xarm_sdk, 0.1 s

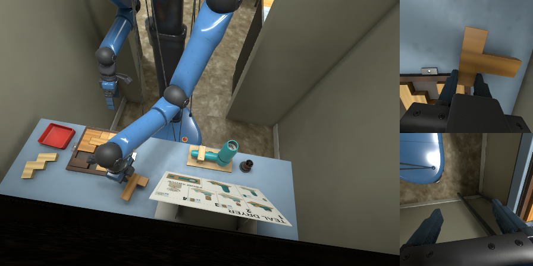R 201 -222 25, 34 -2 -94, 93 16 33, 94. L 560 -49 65, 0 0 -100, 97 -24 0, 33. Base. Camera 723 173 834, -46 6 -89, -11 99 12
right.set_servo_cartesian([201.0, -222.0, 24.8, 160.6, 4.0, 98.3])
right.set_gripper_position(850)
left.set_servo_cartesian([560.1, -49.3, 64.8, 179.9, 0.2, 76.3])
left.set_gripper_position(301)
base.move(0.0, 0.0, 0.0)

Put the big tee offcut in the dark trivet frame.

right.set_servo_cartesian([200.9, -222.3, 24.8, 160.6, 4.0, 98.3])
left.set_servo_cartesian([538.0, -84.7, 68.1, 180.0, 0.0, 58.9])
left.set_gripper_position(2)
base.move(-0.1, 0.0, 0.0)
